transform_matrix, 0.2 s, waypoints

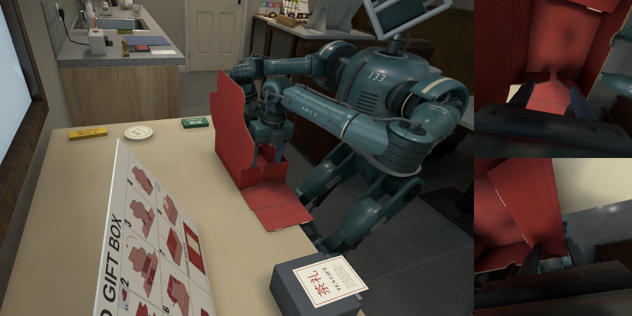R 424 -97 873, -26 0 -96, 1 -100 0, 50. L 469 97 887, 1 0 -100, -100 -2 -1, 68. Base. Camera 819 694 1334, -34 -77 -54, -93 35 8
right matrix: 0.965 0.013 -0.262 0.424 0.013 -1.000 0.000 -0.097 -0.262 -0.004 -0.965 0.873; gripper: 0.050
left matrix: 0.017 -1.000 0.015 0.469 -1.000 -0.017 -0.004 0.097 0.004 -0.015 -1.000 0.887; gripper: 0.068
base: 0.000 0.000 0.000

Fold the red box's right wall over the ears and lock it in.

right matrix: 0.954 0.012 -0.300 0.426 0.015 -1.000 0.006 -0.099 -0.300 -0.011 -0.954 0.854; gripper: 0.047
left matrix: 0.018 -1.000 0.001 0.470 -1.000 -0.018 -0.001 0.098 0.001 -0.001 -1.000 0.877; gripper: 0.069
